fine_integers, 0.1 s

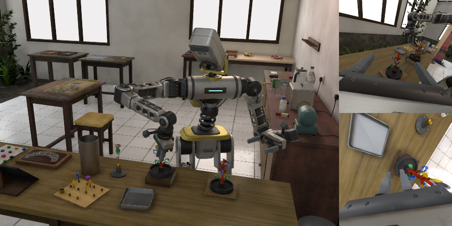R 369 -319 978, -25 -11 -96, -91 -30 27, 24. L 380 146 1017, 29 -95 -9, -96 -30 0, 110. Base. Camera 1675 -481 1649, -93 14 -33, 14 99 2
36917,-31942,97820,23497,-16873,-2037,2392,37973,14551,101676,15034,-11072,13728,11000,0,0,0

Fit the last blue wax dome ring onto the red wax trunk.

35984,-36197,97624,21858,-18166,-1644,2392,37965,14537,101649,15038,-11069,13726,11000,1,-8,-2
